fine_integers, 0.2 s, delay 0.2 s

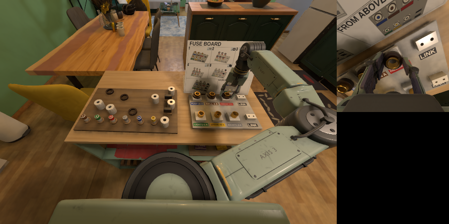R 723 -341 61, 0 0 -100, -51 -86 0, 48. Base. Head 1 53. Camera 230 1 537, 60 1 -80, 1 -100 0
72299,-34121,6070,30293,-8255,1,4801,0,0,0,135,9316

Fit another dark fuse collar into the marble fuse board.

72262,-34124,5971,30297,-8257,-13,6021,-12,-5,0,143,9309
